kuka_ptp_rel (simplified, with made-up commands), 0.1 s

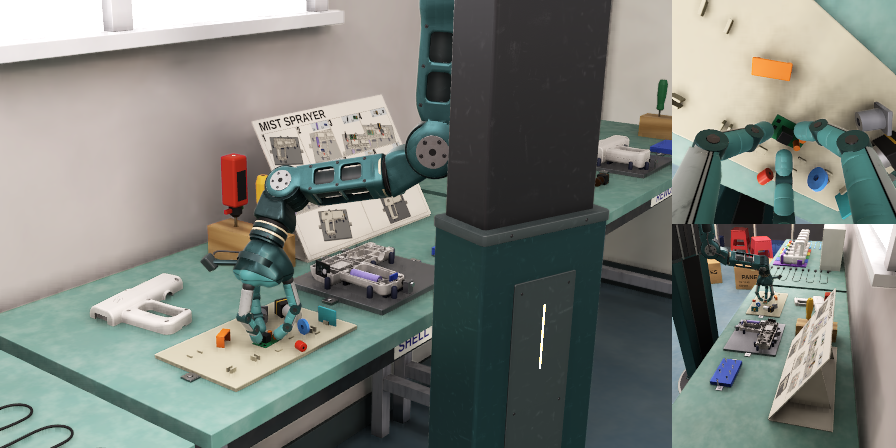R joints -43 -6 84 41 -69 97, 232 236 32, 0 0 -100, 41 -91 0, 26, tips 0 -21 152, 18 10 152, -19 11 152. Torso joints 820. Base. Camera -1048 878 674, 81 -50 -30, -52 -85 0

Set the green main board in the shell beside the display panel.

PTP_REL {A1 0.01, A2 0.08, A3 -0.24, A4 0.04, A5 0.11, A6 -0.12}
GRIP(25.8)
